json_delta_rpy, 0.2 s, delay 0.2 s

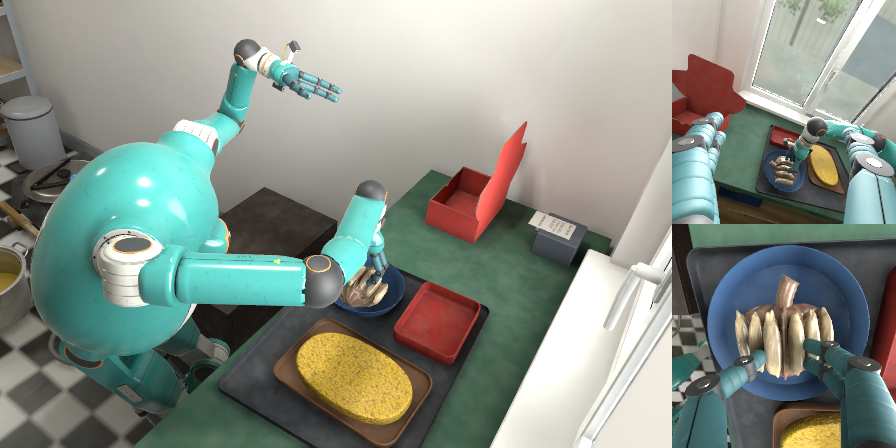R 498 66 66, 0 1 -100, 89 -45 -1, 39, tips 0 -28 145, 12 28 147, -12 28 147. L 363 322 410, 85 -49 -18, -42 -84 34, 126, tips 0 75 145, 12 -74 147, -12 -74 147. Base. Camera 439 -921 986, -1 79 -62, 100 6 6

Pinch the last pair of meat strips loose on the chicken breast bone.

{"right": {"grip": 0.14, "thumb": {"thumb_x": 0.0, "thumb_y": 11.8, "thumb_z": -4.7}, "index": {"index_x": 0.0, "index_y": -10.1, "index_z": -3.4}, "middle": {"middle_x": 0.0, "middle_y": -10.2, "middle_z": -3.5}}}
